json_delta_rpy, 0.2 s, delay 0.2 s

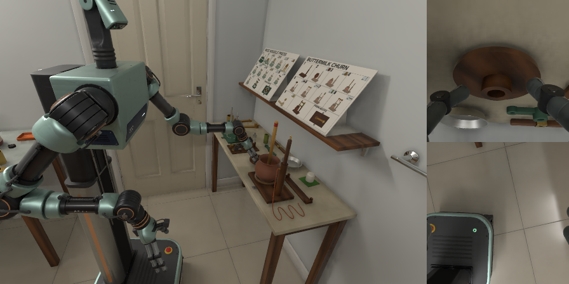R 241 -249 50, 37 4 -93, 9 -100 0, 126, tips 0 -75 146, 12 74 147, -12 74 147. L 662 392 50, 48 13 -87, -25 97 0, 77, tips 0 37 145, 12 -79 144, -12 -36 146. Base. Camera 407 -735 758, 1 88 -48, 100 1 3

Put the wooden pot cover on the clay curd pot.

{"left": {"position": {"x": 12.2, "y": 3.4, "z": -5.6}}}
